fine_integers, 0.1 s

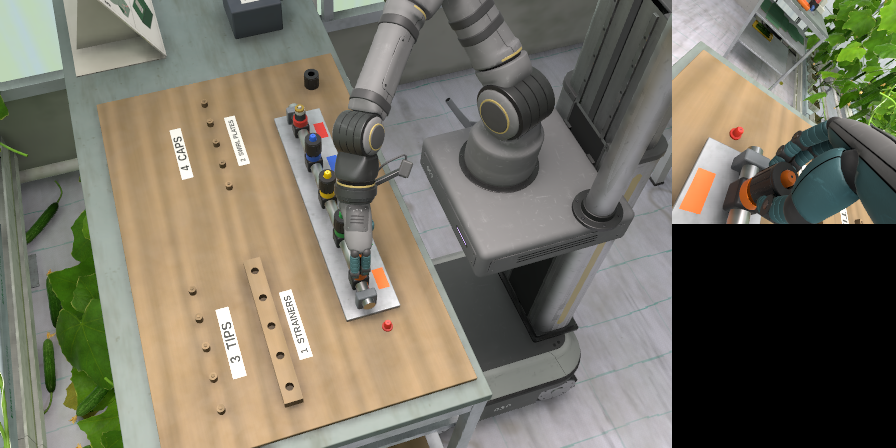R 393 165 96, 0 0 -100, 36 93 0, 23, tips 12 21 104, 21 56 105, 5 56 106. Base. Camera 626 766 1135, -17 -54 -82, -95 30 0
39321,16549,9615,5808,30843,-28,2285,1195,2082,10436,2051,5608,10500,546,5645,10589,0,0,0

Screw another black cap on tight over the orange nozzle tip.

39391,16520,9666,13337,28388,218,822,1396,3537,10057,1904,4801,10246,507,4699,10258,13,-6,-2
